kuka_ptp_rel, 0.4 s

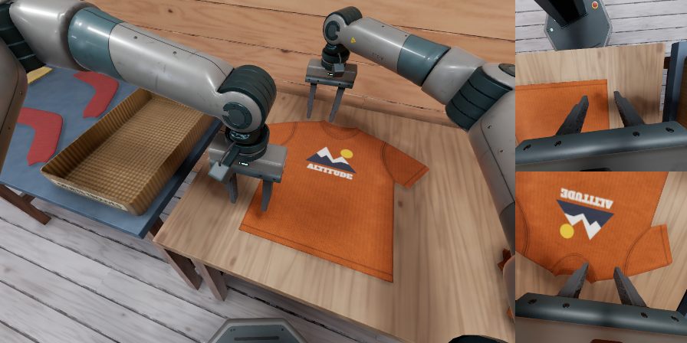R joints 85 27 -82 67 -97 93 -123, 749 -217 876, -1 0 -100, 30 96 0, 60. L joints 103 16 -101 127 95 -78 91, 414 9 909, 0 1 -100, 30 95 1, 60. Torso joints 640. Base. Camera 133 -2 1360, 63 -1 -78, -2 -100 0

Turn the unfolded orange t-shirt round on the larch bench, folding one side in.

R: PTP_REL {A1 -0.13, A2 -3.55, A3 -0.26, A4 -7.71, A5 -0.49, A6 -0.84, A7 -1.12}
R: GRIP(52.0)
L: PTP_REL {A1 -3.12, A2 -6.64, A3 -1.49, A4 -0.56, A5 -4.25, A6 1.22, A7 3.75}
L: GRIP(52.0)
